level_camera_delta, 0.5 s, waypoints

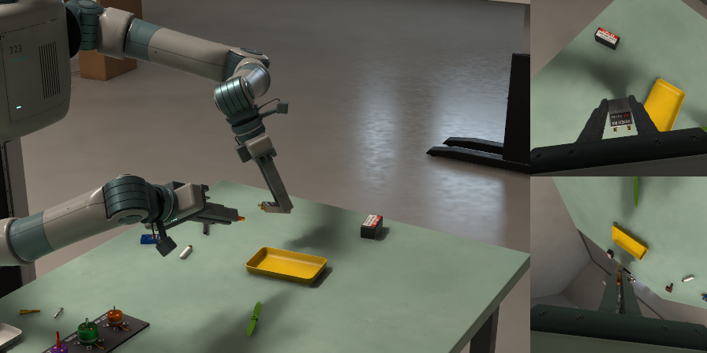R -76 694 1550, 63 42 65, -76 52 40, 8. L 33 761 1774, 40 92 -6, 21 -16 -96, 45. Camera 857, 0 37 93, 100 1 0

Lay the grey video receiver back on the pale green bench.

R572545552526516531492 L516563545517530492490
